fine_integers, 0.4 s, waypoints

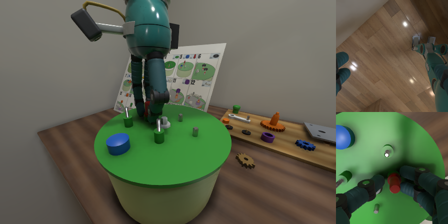R 385 -35 134, 0 4 -100, 98 19 1, 19, tips 0 -18 145, 12 18 147, -12 17 146. L 233 419 302, 1 0 -100, -1 -100 0, 112, tips 0 65 146, 12 -64 147, -12 -64 147. Base. Head -14 24. Camera 198 -22 215, 89 -22 -41, -24 -97 0
38537,-3516,13398,-19807,-24066,-562,1869,0,-1824,14512,1151,1812,14688,-1152,1698,14607,23326,41920,30189,-31375,128,-218,11240,0,6548,14580,1151,-6392,14695,-1152,-6411,14678,0,0,0,-2444,4208

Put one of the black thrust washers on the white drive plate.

38545,-3510,18285,-19812,-24069,-583,2047,0,-1853,14507,1151,1830,14684,-1152,1768,14656,23320,41921,30192,-31375,127,-219,11241,0,6639,14597,1151,-6432,14710,-1152,-6451,14692,-5,4,-2,-2440,4208
